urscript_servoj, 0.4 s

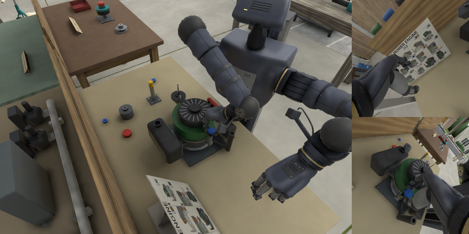R joints 135 -13 -118 91 136 -97 173, 379 32 956, 0 0 -100, -6 -100 0, 24, tips 15 26 124, 24 65 126, 6 66 126, -10 42 56, -22 41 51. L joints 123 67 -95 102 100 -75 13, 521 300 1072, 0 0 -100, -91 42 0, 58, tips 15 -10 125, 24 -83 126, 6 -83 125, -10 -40 66, -22 -39 60. Torso joints 570. Base. Camera 837 272 1639, -47 -44 -76, -65 76 -4
servoj([2.3624, -0.2312, -2.0628, 1.5909, 2.3787, -1.6985, 3.0107]) # right
rq_move(191) # right
set_thumb([0.015, 0.026, 0.124]) # right
set_index([0.024, 0.065, 0.126]) # right
set_middle([0.006, 0.066, 0.126]) # right
set_ring([-0.010, 0.042, 0.056]) # right
set_little([-0.022, 0.041, 0.051]) # right
servoj([2.1387, 1.1670, -1.6567, 1.7854, 1.7475, -1.3123, 0.2261]) # left
rq_move(102) # left
set_thumb([0.015, -0.010, 0.125]) # left
set_index([0.024, -0.083, 0.126]) # left
set_middle([0.006, -0.083, 0.125]) # left
set_ring([-0.010, -0.040, 0.066]) # left
set_little([-0.022, -0.039, 0.060]) # left
set_torso([0.570])
set_base([0.000, 0.000, 0.0000])

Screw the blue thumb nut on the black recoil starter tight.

servoj([2.3614, -0.2290, -2.0607, 1.5928, 2.3765, -1.6971, 3.0090]) # right
rq_move(165) # right
set_thumb([0.015, 0.023, 0.124]) # right
set_index([0.024, 0.071, 0.125]) # right
set_middle([0.006, 0.072, 0.125]) # right
set_ring([-0.010, 0.040, 0.062]) # right
set_little([-0.021, 0.040, 0.056]) # right
servoj([2.1386, 1.1678, -1.6567, 1.7859, 1.7474, -1.3121, 0.2262]) # left
set_middle([0.006, -0.084, 0.125]) # left
set_base([0.000, 0.000, 0.0001])
